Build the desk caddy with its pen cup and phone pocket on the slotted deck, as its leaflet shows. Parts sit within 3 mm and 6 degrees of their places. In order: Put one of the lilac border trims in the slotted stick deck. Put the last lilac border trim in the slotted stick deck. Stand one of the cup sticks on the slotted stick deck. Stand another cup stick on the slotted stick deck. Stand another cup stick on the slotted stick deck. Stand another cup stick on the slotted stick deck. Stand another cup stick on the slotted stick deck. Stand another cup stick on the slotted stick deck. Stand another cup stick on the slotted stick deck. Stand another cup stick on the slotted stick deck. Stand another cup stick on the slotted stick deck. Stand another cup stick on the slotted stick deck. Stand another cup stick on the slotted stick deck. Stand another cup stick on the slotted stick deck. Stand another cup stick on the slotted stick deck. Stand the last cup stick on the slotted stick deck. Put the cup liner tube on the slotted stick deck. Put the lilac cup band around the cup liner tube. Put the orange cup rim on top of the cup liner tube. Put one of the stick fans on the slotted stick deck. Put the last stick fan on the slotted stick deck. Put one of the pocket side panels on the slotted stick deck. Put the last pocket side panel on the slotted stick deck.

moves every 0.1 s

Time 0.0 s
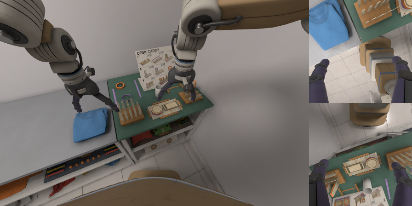C550 R523581324500600500400500500126t500426646i500574647e567500292 L444582309500600500600500500126t500575646i500426647e400497282 E500549

R501499499 L501499499
B503497495
B509490483
B518480467
B525472453
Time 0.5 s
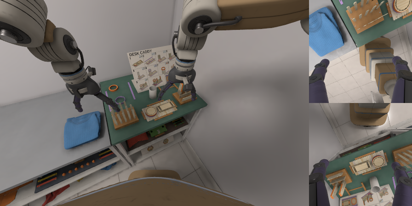C550 R524581325501600500400501500126t500426646i500574647e566500293 L445582310501600500600499500126t500575646i500426647e399497280 E500549

B531465442
L502498499 B534462437
B534461436
B531464440
B528468448
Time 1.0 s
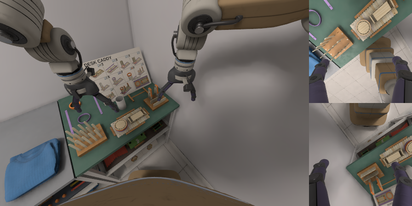C550 R523581323500600500400500500126t500426646i500574647e564499291 L444582309500600500600500500126t500575646i500426647e396497277 E500549

B520478463
B512487479
R497498496
hold
hold
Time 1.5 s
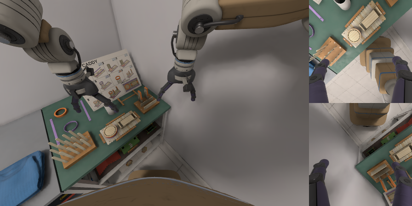C550 R523580323500600500400500499126t500426646i500574647e567499292 L444582309500600500600500500126t500575646i500426647e399497281 E500549

hold
hold
hold
hold
hold
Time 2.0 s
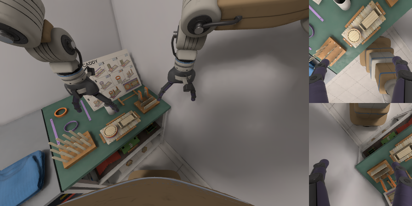C550 R523581324500600500400500500126t500426646i500574647e567500292 L444582309500600500600500500126t500575646i500426647e399497281 E500549

hold
hold
hold
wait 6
L498500499t500488500i500512500
L495502500500499500500
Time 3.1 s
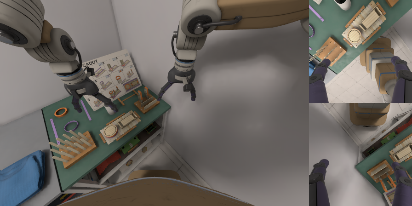C550 R523581324500600500400500500126t500426646i500574647e567500292 L443582310500600500600500501120t500569647i500432647e399497281 E500549

L493503500501498501500t500489500i500511500
L493503499501498501500t500493499i500510499
L489506500501497501500t500494500i500511500
L484508501501496501500t500494500i500511500
L481510501501496501500t500494500i500512500
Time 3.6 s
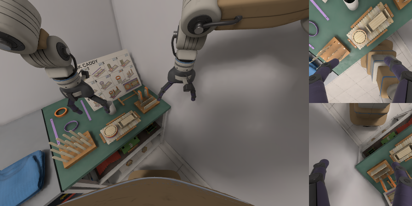C550 R523581324500600500400500500126t500426646i500574647e567500292 L436586311499600501600501506091t500556646i500448647e395499281 E500549

L480510501502496501500t500493500i500512496
L479511501502495501500t500493500i500512493
L479511501501495501500t500492500i500513485
L479511502502495502500t500492498i500512487
L479510502502495502500t500492495i500510491
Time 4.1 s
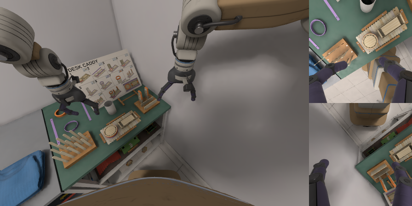C550 R524581324500600500400500500126t500426646i500574647e567500292 L425593312497600504599503515059t500545645i500469633e388505279 E500549

L479510501502495501500t500492491i500510496
L479511501502495501500t500490488i500510499
L479511502502496502500t500489489i500510500
L479511502502496502500t500490492i500505500e492507496
L478511501502495501500t500493496i500504500e492507495
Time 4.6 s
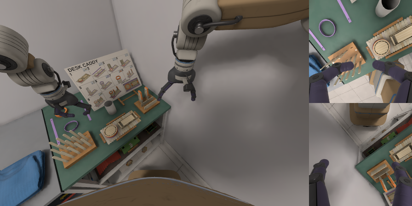C550 R524581324500600500400500500126t500426646i500574647e567500292 L412600314494600506597504524032t500529631i500480631e381509276 E500549

L478510501502495501500t500494499
L479511502502495501500t500495500i500502500
L479511502502495501500t500492500
L479511502502495502500t500495500
L479511502502495502500t500496500
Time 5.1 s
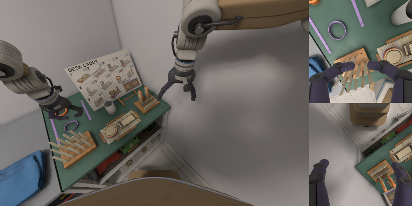C550 R524581324500600500400500500126t500426646i500574647e568500292 L400607316492599508594505533022t500520630i500482631e376515272 E500549

L478511501502495501500t500501499i500502499
L479510501502496501500t500496498i500509496
L479510502503496501500t500499499i500503498e491515494
L479511502503495501500t500494498i500508496e491517494
L478511501502495501500t500500501i500495502e492516494
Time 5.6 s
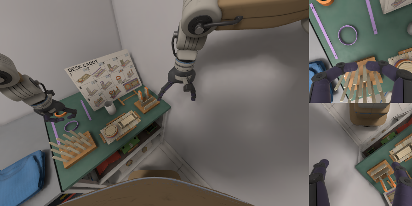C550 R524581324500600500400500500126t500426646i500574647e568500292 L388614317490599511591504541011t500517628i500489628e370522268 E500549

L478510502502495501500e493514494
L479510502503495501500t500502502e494512494
L479511502503495502500e494513494
L479511501502495501500e496514497
L479511501502495501500e496512496
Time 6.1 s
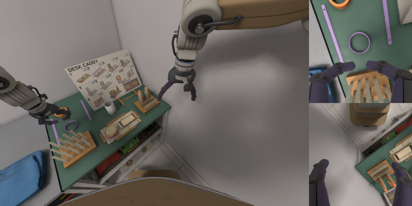C550 R524581324500600500400500500126t500426646i500574647e568500292 L376620319488598513587504550019t500518630i500483630e367529264 E500549

L478511502503496501500e496510495
L479510502503496501500e496512495
L479510502502495501500
L479511501502495501500
L479510502503495501500
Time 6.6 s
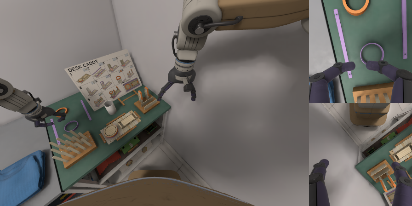C550 R524581324500600500400500500126t500426646i500574647e568500292 L364627320485598516582503557019t500518630i500483630e365534262 E500549

L479510501503496501500
L479511501503496501500
L478511502503495501500
L480510502502495501500
L483510501502496500500
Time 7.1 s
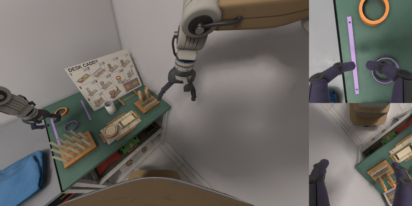C550 R524581324500600500400500500126t500426646i500574647e568500292 L352634322483597518577502564019t500518630i500483630e365538262 E500549

L483510501503496500500
L484509501503497501500
L490507500501498501500
L498504499
L501503499
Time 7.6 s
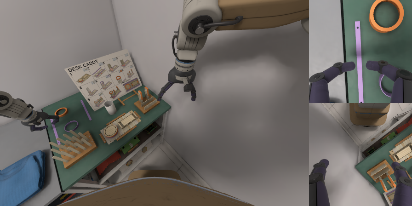C550 R524581324500600500400500500126t500426646i500574647e568500292 L346639323482596519574500567019t500518630i500483630e366541263 E500549

L502502499501500500500
L501501498
hold
L501498499
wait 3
L502497499
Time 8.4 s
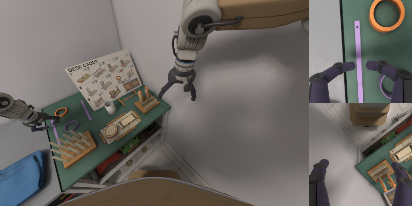C550 R524581324500600500400500500126t500426646i500574647e568500292 L346640323482596520574500567019t500518630i500483630e366541263 E500549

L502496498
L502496498
hold
hold
L501499499
L500503499
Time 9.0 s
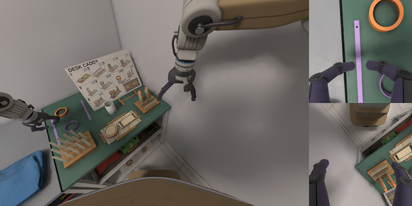C550 R524581324500600500400500500126t500426646i500574647e568500292 L347640323482596520574500567019t500518630i500483630e366541263 E500549

L498509498
L497514498
L497516499
L499512499
L501507499
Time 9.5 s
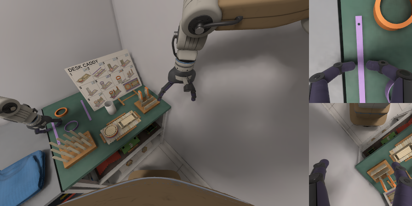C550 R524581324500600500400500500126t500426646i500574647e568500292 L345648322482596520574500567019t500518630i500483630e367545265 E500549

L501502499
hold
L501499498500499500500
hold
hold
Lt500495501i500504501
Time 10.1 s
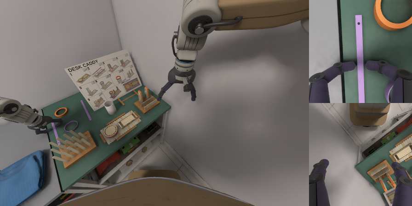C550 R524581324500600500400500500126t500426646i500574647e568500292 L345648323482596520574500568018t500518630i500483630e368546266 E500549

hold
Lt500495500i500504500
Lt500497500i500505500
Lt500497500i500505500
hold
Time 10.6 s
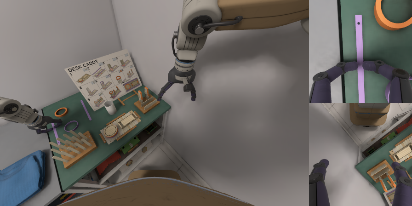C550 R524581324500600500400500500126t500426646i500574647e568500292 L345648322482596520574500568007t500512630i500488631e368546266 E500549

Lt500501500i500501500
Lt500500499i500504498
L501499499t500499498i500505497
L501496499t500497499
L501493499
L501489499t500497499
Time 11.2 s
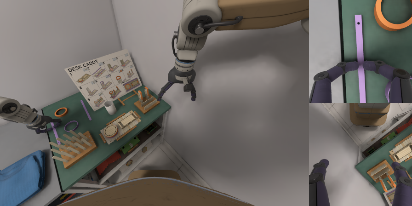C550 R524581324500600500400500500126t500426646i500574647e568500292 L345647322482596520574500568006t500512630i500489630e367545265 E500549

L502486499t500498499i500502499
L502487499
L501491499
hold
L501497499
hold
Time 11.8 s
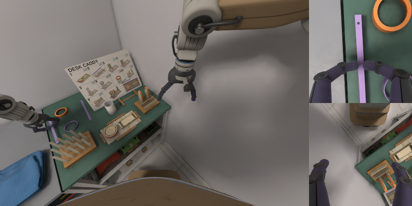C550 R524581324500600500400500500126t500426646i500574647e568500292 L345643322482596520574500568007t500512630i500489630e366543264 E500549

hold
L507494501500498501500
L516489503500495501500
L529482507500490500500
L539477510500486500500
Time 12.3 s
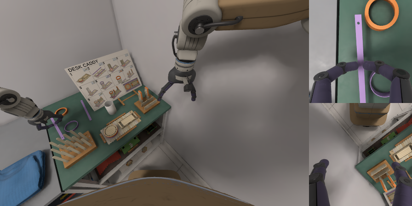C550 R524581324500600500400500500126t500426646i500574647e568500292 L354638325480596518566500575007t500512630i500489630e367541265 E500549

L545473513500484500500
L548472514499483500500
L548472514499483500500i500503499
L549471514499483499500t500497498i500504499
Re497501500 L550473513499483499500e532485534
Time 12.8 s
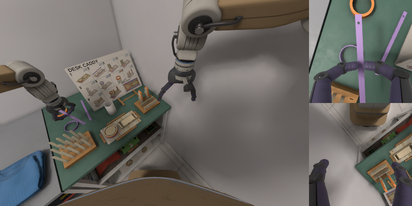C550 R524581324500600500400500500126t500426646i500574647e568500292 L378624332476596511540499592006t500512630i500489631e376536278 E500549

L553476511499482500500t500496498i500505498e540479536
L554481507499482500500e543478533
L556486502500482500500e545479529
L556493498500482500500i500506497e546484525
L555497495500483500500e547489522
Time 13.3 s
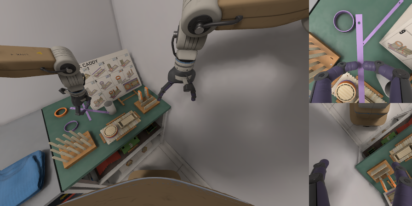C550 R524581324500600500400500500126t500426646i500574647e567499292 L407617335473596503509500600006t500512630i500489631e397525293 E500549

L556498495499483499500e548493519
L557499494499483499500e548498516
L556499494500483500500e549501513
L555499494500483500500e548502509
L555501493500482499500e549504506
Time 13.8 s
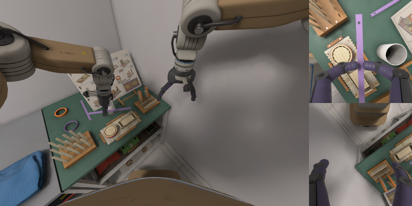C550 R523581324500600500400500500126t500426646i500574647e567499292 L436617332474596494477500597006t500512630i500489631e421523300 E500549

L553505490500482499500e546509504
L541515482500481499500e529517503
L529528474500479499500e514524503
L513538468500480500500
L502539468501483500500
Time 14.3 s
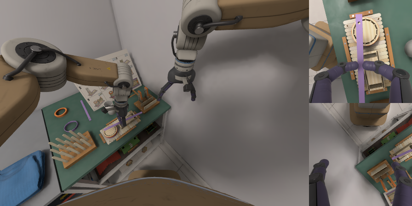C550 R523581324500600500400500500126t500426646i500574647e567499292 L452631320477596485444500583006t500512630i500489631e434532302 E500549

L497537473501486499500
L498531480500490499500t500497498i500505497
L499521488
L500510496t500498499i500504498
L500503499
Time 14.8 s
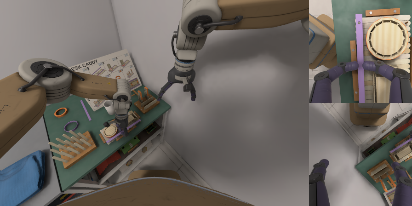C550 R523581324500600500400500500126t500426646i500574647e567499292 L452644313480596483435500576006t500512630i500489631e430543302 E500549

hold
hold
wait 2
L499499498
hold
L499499499
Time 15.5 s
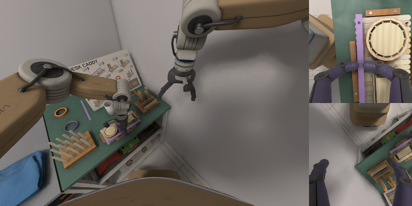C550 R523581324500600500400500500126t500426646i500574647e567499292 L452644313480597483435500576006t500512630i500489631e430543302 E500549

hold
hold
hold
L500498500501498499500
L499497501502497498500
hold
